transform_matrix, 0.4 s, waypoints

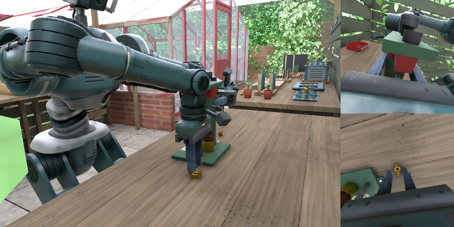R 460 -59 840, 0 1 -100, 0 -100 -1, 27. L 430 98 967, -1 -100 1, -100 1 0, 54. Base. Camera 711 -589 1118, -50 83 -24, 86 51 -4
right matrix: 1.000 -0.002 0.001 0.460 -0.002 -1.000 0.006 -0.059 0.001 -0.006 -1.000 0.840; gripper: 0.027
left matrix: 0.000 -1.000 -0.005 0.430 0.008 0.005 -1.000 0.098 1.000 0.000 0.008 0.967; gripper: 0.054
base: 0.000 0.000 0.000

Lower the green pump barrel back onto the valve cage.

right matrix: 1.000 -0.002 0.002 0.459 -0.002 -1.000 0.006 -0.059 0.002 -0.006 -1.000 0.840
left matrix: -0.003 -1.000 -0.014 0.431 0.017 0.014 -1.000 0.097 1.000 -0.003 0.016 0.963; gripper: 0.044
